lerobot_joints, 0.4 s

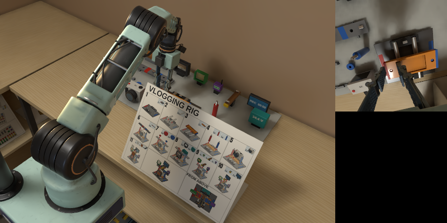R joints -7 62 19 61 -16 66 -156, 618 178 85, -12 0 -99, 1 -100 0, 34. Torso joints 416. Base. Camera -199 -425 912, 60 41 -69, 61 -79 5
{"j1.pos": -6.7, "j2.pos": 61.7, "j3.pos": 18.6, "j4.pos": 61.5, "j5.pos": -15.7, "j6.pos": 65.6, "j7.pos": -156.2, "grip.pos": 25, "t1.pos": 416.0, "forward.pos": 0.0, "left.pos": 0.0, "turn_left.pos": 0.0}

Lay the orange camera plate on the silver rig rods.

{"j1.pos": -6.9, "j2.pos": 63.0, "j3.pos": 18.4, "j4.pos": 61.3, "j5.pos": -16.1, "j6.pos": 64.4, "j7.pos": -156.0, "grip.pos": 0, "t1.pos": 416.1, "forward.pos": -0.1, "left.pos": 0.1, "turn_left.pos": 0.0}
